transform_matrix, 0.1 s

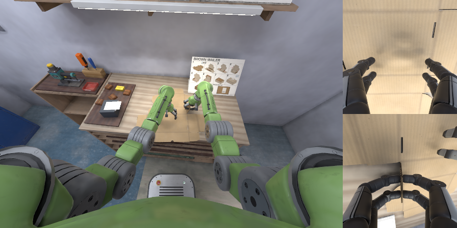R 630 -133 47, 14 26 -96, -2 97 26, 0, tips 19 -4 129, 18 10 130, -18 10 130, -18 -4 130. L 553 37 39, -1 0 -100, 3 100 0, 109, tips 18 63 146, 18 -62 147, -18 -63 146, -18 63 147. Base. Head 0 57. Camera 78 10 776, 56 0 -83, 0 -100 1
right matrix: -0.990 -0.017 0.139 0.630 0.019 0.966 0.259 -0.133 -0.139 0.260 -0.956 0.047; gripper: 0.000; thumb: 0.019 -0.004 0.129; index: 0.018 0.010 0.130; middle: -0.018 0.010 0.130; ring: -0.018 -0.004 0.130
left matrix: -1.000 0.026 -0.009 0.553 0.026 1.000 0.000 0.037 0.009 -0.001 -1.000 0.039; gripper: 0.109; thumb: 0.018 0.063 0.146; index: 0.018 -0.062 0.147; middle: -0.018 -0.063 0.146; ring: -0.018 0.063 0.147
base: 0.000 0.000 0.000
head: 0.002 0.995

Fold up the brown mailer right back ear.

right matrix: -0.990 -0.017 0.138 0.633 0.020 0.966 0.259 -0.133 -0.137 0.259 -0.956 0.045; thumb: 0.019 0.010 0.119; index: 0.018 -0.014 0.111; middle: -0.018 -0.014 0.111; ring: -0.018 0.020 0.107
left matrix: -1.000 0.027 -0.007 0.556 0.027 1.000 0.000 0.037 0.007 -0.001 -1.000 0.036; index: 0.018 -0.063 0.147; ring: -0.018 0.062 0.147
base: 0.001 0.000 0.001
head: 0.001 0.993
